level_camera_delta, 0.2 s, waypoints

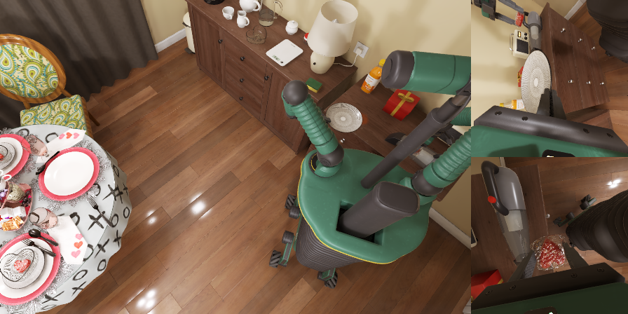R 896 1234 694, -1 100 0, -68 0 -73, 62. L 493 1255 869, 82 55 16, -54 84 -10, 4. Base. Camera 1436, 0 89 46, 100 0 0

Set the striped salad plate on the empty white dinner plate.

R497499500500500500499 L497500500500500499496 B485551552
